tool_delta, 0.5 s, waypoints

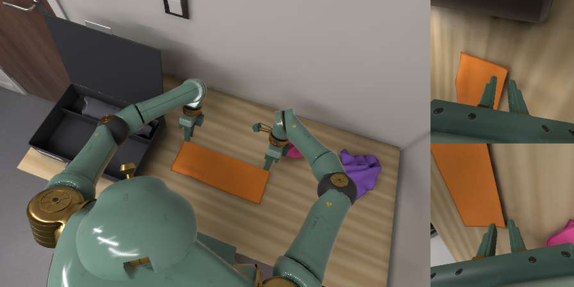R 212 993 370, -13 93 -35, 33 38 86, 22. L -83 992 483, -13 93 -35, 34 38 86, 21. Base. Camera 1838, 2 91 41, 100 -2 0

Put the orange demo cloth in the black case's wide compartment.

R500468407471500500509 L500469407472501500509 B500500500
